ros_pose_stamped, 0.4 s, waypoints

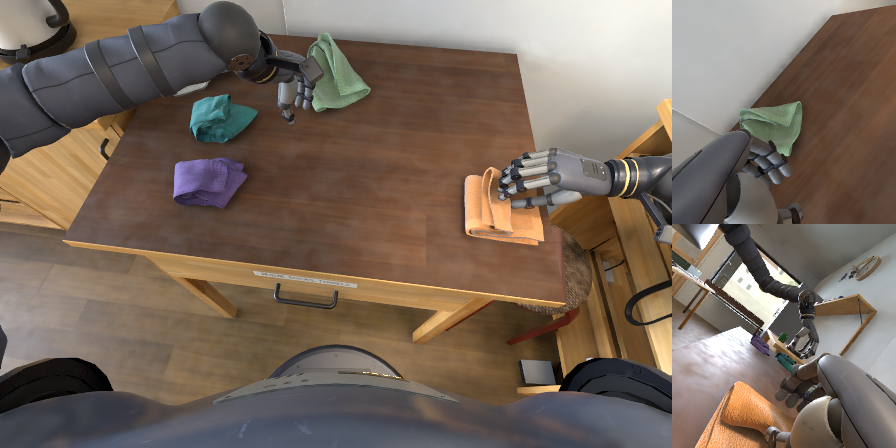R 429 -313 853, 9 63 -77, 12 76 64, 29, tips 15 25 124, 21 69 125, 4 69 125, -12 68 121, -28 71 109. L 587 71 907, 0 0 -100, -91 42 0, 30, tips 15 -24 124, 21 -70 125, 4 -69 125, -12 -70 122, -27 -72 109. Base. Head 0 62. Camera 115 0 1347, 47 0 -88, 0 -100 0
right_pose: {position: {x: 0.4288, y: -0.3127, z: 0.8531}, orientation: {x: 0.072, y: 0.938, z: 0.338, w: 0.022}}
right_gripper: {position: 0.0288}
right_thumb: {thumb_x: 0.0149, thumb_y: 0.0248, thumb_z: 0.1241}
right_index: {index_x: 0.0211, index_y: 0.0685, index_z: 0.1253}
right_middle: {middle_x: 0.0043, middle_y: 0.0687, middle_z: 0.1251}
right_ring: {ring_x: -0.0121, ring_y: 0.0685, ring_z: 0.1215}
right_little: {little_x: -0.0279, little_y: 0.0705, little_z: 0.1095}
left_pose: {position: {x: 0.5869, y: 0.0711, z: 0.9075}, orientation: {x: 0.537, y: -0.844, z: -0.001, w: 0.000}}
left_gripper: {position: 0.0303}
left_thumb: {thumb_x: 0.0149, thumb_y: -0.0240, thumb_z: 0.1239}
left_index: {index_x: 0.0211, index_y: -0.0695, index_z: 0.1252}
left_middle: {middle_x: 0.0041, middle_y: -0.0692, middle_z: 0.1250}
left_ring: {ring_x: -0.0122, ring_y: -0.0698, ring_z: 0.1216}
left_little: {little_x: -0.0273, little_y: -0.0718, little_z: 0.1091}
base: {forward: 0.0000, left: 0.0000, turn_left: 0.000}
head: {pan: 0.000, tilt: 1.082}

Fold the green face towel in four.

right_pose: {position: {x: 0.4226, y: -0.3581, z: 0.8917}, orientation: {x: 0.071, y: 0.970, z: 0.233, w: 0.014}}
right_gripper: {position: 0.0287}
right_thumb: {thumb_x: 0.0149, thumb_y: 0.0249, thumb_z: 0.1241}
right_middle: {middle_x: 0.0043, middle_y: 0.0686, middle_z: 0.1251}
right_ring: {ring_x: -0.0121, ring_y: 0.0687, ring_z: 0.1215}
right_little: {little_x: -0.0279, little_y: 0.0706, little_z: 0.1094}
left_pose: {position: {x: 0.5868, y: 0.0711, z: 0.9076}, orientation: {x: 0.537, y: -0.844, z: -0.001, w: 0.000}}
left_gripper: {position: 0.0306}
left_thumb: {thumb_x: 0.0148, thumb_y: -0.0241, thumb_z: 0.1239}
left_middle: {middle_x: 0.0041, middle_y: -0.0698, middle_z: 0.1250}
left_ring: {ring_x: -0.0123, ring_y: -0.0699, ring_z: 0.1217}
left_little: {little_x: -0.0276, little_y: -0.0720, little_z: 0.1087}
base: {forward: 0.0002, left: 0.0000, turn_left: 0.000}
